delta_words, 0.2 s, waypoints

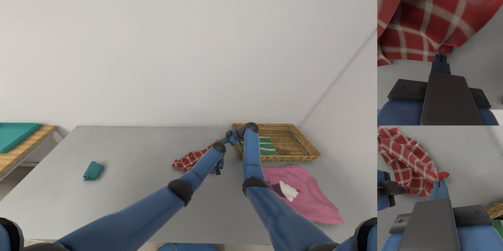R 227 664 564, -55 80 25, 30 -9 95, 2. L 162 777 416, -1 100 -3, 97 0 -24, 3. Base. Head 0 42. Camera 1600, 0 67 74, 100 0 0

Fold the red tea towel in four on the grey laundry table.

R right 3 up 13 near 3 tipaway 2 open 1 L left 4 up 24 away 1 tipaway 2 cw 4 close 3 B500500500 E500501
